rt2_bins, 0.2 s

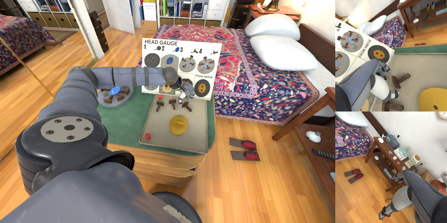R 539 -212 294, -1 0 -100, 80 -60 0, 96, tips 15 -12 123, 21 106 124, 4 106 125, -13 107 122, -28 104 102. L 555 292 43, 0 0 -100, -97 25 0, 33, tips 16 -13 124, 15 -80 126, 7 -44 74, -10 -40 66, -22 -39 59. Base. Camera 109 49 554, 49 41 -77, 64 -77 0

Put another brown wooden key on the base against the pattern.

0 128 128 128 128 128 128 0 128 128 128 128 128 128 128 128 128 128 128 128 128 128 128 128 128 119 128 128 128 166 128 128 128 128 128 128 128 128 128 128 128 128 128 128 128 128 128 128
